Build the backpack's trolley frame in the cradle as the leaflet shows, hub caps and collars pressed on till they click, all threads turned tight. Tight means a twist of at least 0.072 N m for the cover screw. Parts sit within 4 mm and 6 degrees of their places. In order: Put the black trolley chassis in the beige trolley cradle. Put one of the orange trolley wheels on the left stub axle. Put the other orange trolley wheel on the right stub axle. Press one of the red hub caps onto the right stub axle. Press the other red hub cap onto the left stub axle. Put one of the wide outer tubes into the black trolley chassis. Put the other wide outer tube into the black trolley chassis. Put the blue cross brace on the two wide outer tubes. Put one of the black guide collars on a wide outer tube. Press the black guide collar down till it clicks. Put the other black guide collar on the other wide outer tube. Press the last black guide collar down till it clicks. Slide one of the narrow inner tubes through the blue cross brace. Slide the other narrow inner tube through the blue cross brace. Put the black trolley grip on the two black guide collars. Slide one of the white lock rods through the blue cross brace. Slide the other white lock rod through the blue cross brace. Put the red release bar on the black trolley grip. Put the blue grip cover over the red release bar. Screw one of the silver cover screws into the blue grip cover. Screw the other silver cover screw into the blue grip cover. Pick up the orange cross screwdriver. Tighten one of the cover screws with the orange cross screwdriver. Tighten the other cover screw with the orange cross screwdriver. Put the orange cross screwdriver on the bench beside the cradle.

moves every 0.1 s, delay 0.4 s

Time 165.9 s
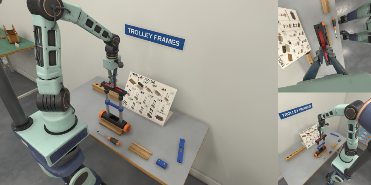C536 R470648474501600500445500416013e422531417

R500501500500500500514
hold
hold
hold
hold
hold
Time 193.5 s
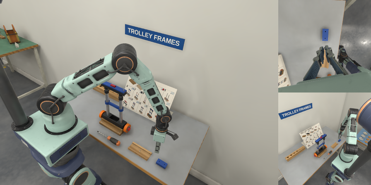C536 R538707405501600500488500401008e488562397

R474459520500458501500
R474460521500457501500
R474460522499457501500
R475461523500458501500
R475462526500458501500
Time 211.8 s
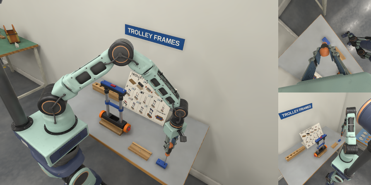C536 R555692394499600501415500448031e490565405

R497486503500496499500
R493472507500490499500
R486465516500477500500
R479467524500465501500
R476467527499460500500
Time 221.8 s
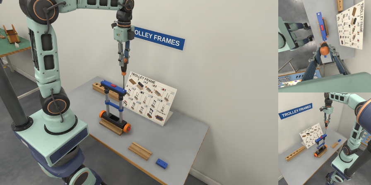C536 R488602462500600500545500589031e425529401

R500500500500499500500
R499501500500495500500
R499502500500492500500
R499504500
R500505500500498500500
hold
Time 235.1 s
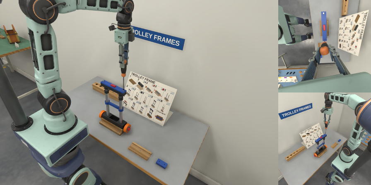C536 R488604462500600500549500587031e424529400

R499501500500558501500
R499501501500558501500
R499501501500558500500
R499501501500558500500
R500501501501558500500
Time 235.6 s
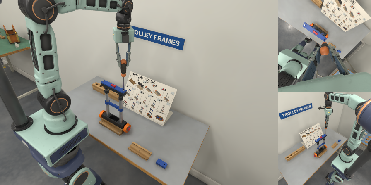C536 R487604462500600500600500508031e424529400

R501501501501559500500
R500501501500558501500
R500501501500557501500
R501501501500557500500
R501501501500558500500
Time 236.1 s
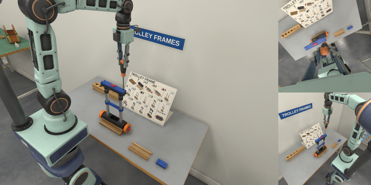C536 R487604462500600500553500415031e424529400

R501501501500558500500
R501501500501558500500
R501501500501558500500
R501501500500557500500
R502502500500559500500
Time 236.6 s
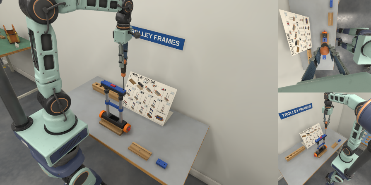C536 R487604463500600500449500414031e425529401

R501502500500559500500
R500501499500554501500
R500501500500534500500
hold
R500501500500502500500
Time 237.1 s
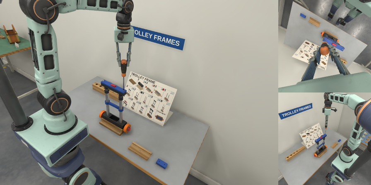C536 R488604463500600500400500506031e425529401

hold
hold
R500496500500494500500
R500492501500488500500
R500492501500480500500
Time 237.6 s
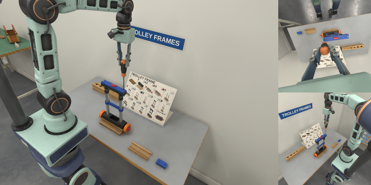C536 R488604462500600500411500546031e425529401

R499496501500471500500
R499499500500460500500
R499500500500451500500
R499500500500447500500
R499500501500446500500
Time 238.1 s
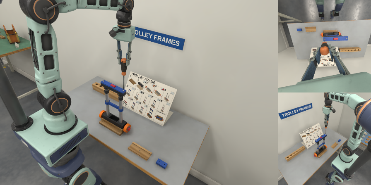C536 R488602463500600500402500518031e425529401

R499500500500446500500
R499500500500446500500
R500500499500447500500
R500500499500447500500
R499500499500446500500
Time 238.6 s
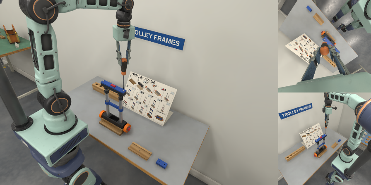C536 R487602463500600500430500429031e424529401

R499501499500445500500
R500501499500445500500
R500500499500446500500
R500500499500447500500
R500500499500450499500
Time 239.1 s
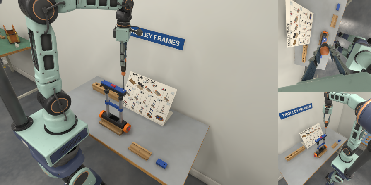C536 R487602462500600500524500403031e424529400

R500501500500468499500
R500500500500489500500
hold
hold
R500500500500497500500
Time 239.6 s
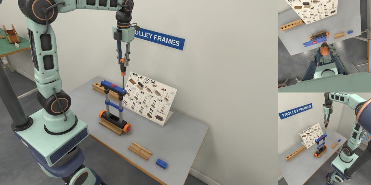C536 R487603462500600500589500454031e424528400

R500501500499494499500
R500504500499495499500
R500505500500498500500
hold
hold
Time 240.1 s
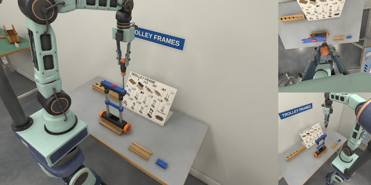C536 R487603462500600500592500462031e424529400

R500500500
hold
R500500500500504500500
R500500500500523500500
R500500501500544500500
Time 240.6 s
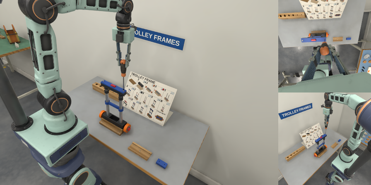C536 R487604462500600500593500464031e424529400

R500500501500554500500
R500500501500555500500
R500500501501556500500
R500500501501556500500
R500500500500557500500
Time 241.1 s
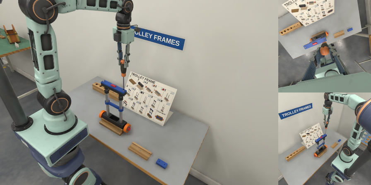C536 R487604462500600499560499420031e424529401

R501500500500552500500
R501500501501533499500
R501500501501512499500
hold
hold
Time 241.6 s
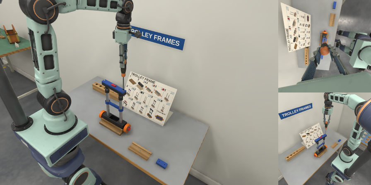C536 R487604462500600499462499407031e425529401

R500501500500511500500
R500501500500521500500
R501500500501516500500
hold
hold
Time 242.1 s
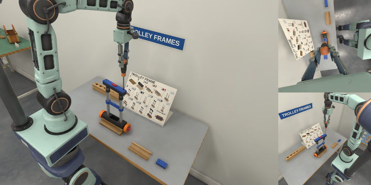C536 R487604462500600499444499417031e425529401

R500501501
R500501501500499499500
R500501501500492499500
R500501500500485500500
R500500500500481500500
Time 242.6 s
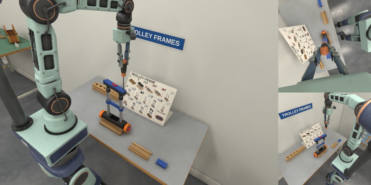C536 R487604463500600500437500423031e425529401

R500499500500482500500
R500499500500489500500
R500500500500496500500
hold
hold
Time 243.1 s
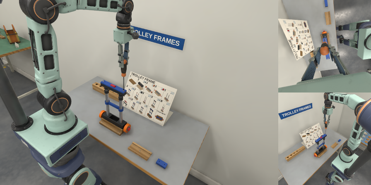C536 R487604463500600500459500409031e425529401

R500496500500503500500
R499491500500505500500
R497485502500499500500
R495483504500489500500
R492487507500476500500
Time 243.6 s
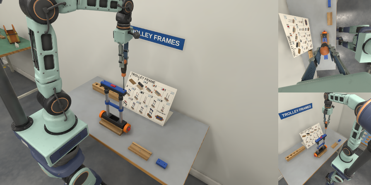C536 R487603463500600500460500409031e425529401

R489493509500465500500
R487495510500460500500
R487495510500460500500
R488496510500460500500
R488497510500460500500
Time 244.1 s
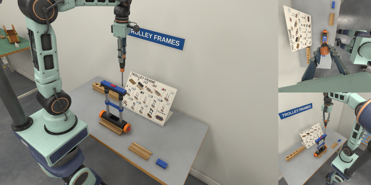C536 R484597465500600500491500400031e424529400

R488496510500459501500
R487496509500459501500
R487497510500459500500
R488496510500460499500
R488496510500460500500
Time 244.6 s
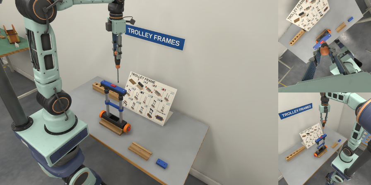C536 R476595471500600500569500427031e423528401

R488496510500460500500
R488497510500460500500
R487497510499459500500
R487499510499460500500
R487501510500460500500
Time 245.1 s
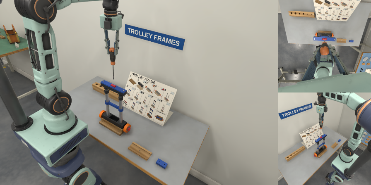C536 R469593476500600500600500496031e422528401

R488503509501460500500
R487504508500459500500
R487506508500459500500
R488508507500459500500
R489508506500460500500
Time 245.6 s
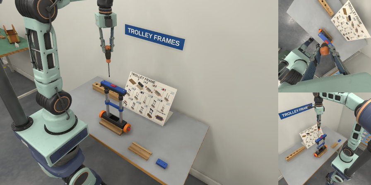C536 R462593481501600500580500560031e422529402

R489509506500461500500
R490511505500471500500
R493512504500480500500
R497507502500490500500
hold
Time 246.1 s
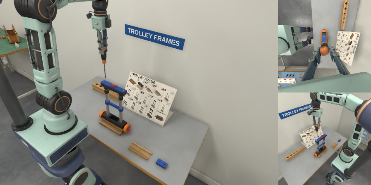C536 R455598484501600500510500600031e421529403

hold
R499502499500500501500
R499504499
R499504499
hold
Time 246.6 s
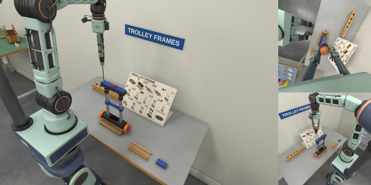C536 R453601485501600500497500600031e421529403

R500503500
R500505500
hold
hold
hold
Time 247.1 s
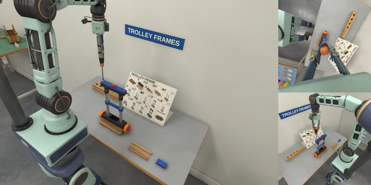C536 R453603485500600500497500600031e421529403

hold
R500500500
R500500500500504500500
R500500500500524500500
R500500499500546500500
R499500499500556500500
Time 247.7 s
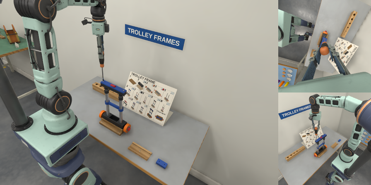C536 R453604485500600500497500600031e421529403

R499500500499557501500
R499500500499557501500
R499500500500558500500
R499500500500557500500
R499500501500557500500
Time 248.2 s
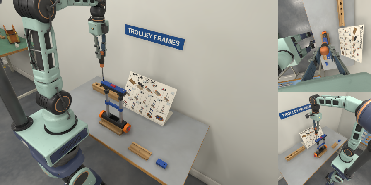C536 R453604485500600500569501573031e421529403

R500500501500558500500
R500500501500558500500
R499500500500557500500
R500500501500558500500
R500500501500558500500
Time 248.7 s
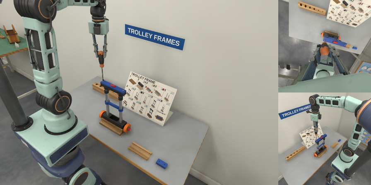C536 R452604485500600500596500472031e421529403

R500500501500557501500
R500500500500558501500
R501500500500558500500
R501500501499557500500
R501500501499557500500
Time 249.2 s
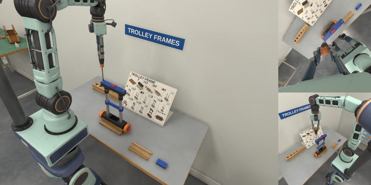C536 R452604485499600500509500400031e421529403

R501500501500557500500
R501500500500558500500
R500500499500558500500
R500500499500554500500
R500500500500533500500
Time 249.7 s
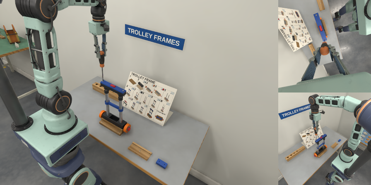C536 R453604486499600500423499437031e422529404

R500500500499512500500
hold
R500500500500500500500
hold
hold
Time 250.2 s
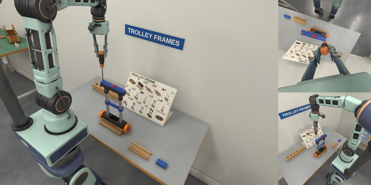C536 R453604485499600500400499505031e422529403

hold
hold
hold
hold
R500499500
R500495500500496500500
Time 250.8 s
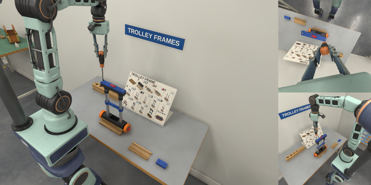C536 R453604485499600500400499505031e422529403

R500491500500490500500
R500492500500480500500
R499496500500471500500
R499499501500458500500
R499500501500448500500
R499500500500443500500
R499500499501442500500
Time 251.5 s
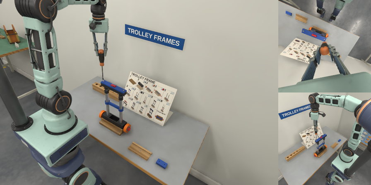C536 R453601485499600500403499476031e422529403

R499500499501441501500
R500500499500441500500
R500500500500442500500
R499500500500442500500
R500500499500442500500
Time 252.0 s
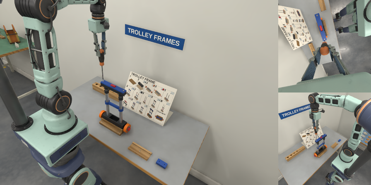C536 R452601485500600500462500408031e421529403

R501500499500441500500
R501500499500441500500
R500500499500442500500
R500500499500441500500
R501500499500441500500
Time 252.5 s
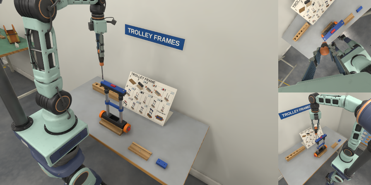C536 R452601485499600500573500432031e421529403

R501500499500441500500
R501500500500442500500
R501500500500442500500
R501500500500442500500
R500501500501442500500
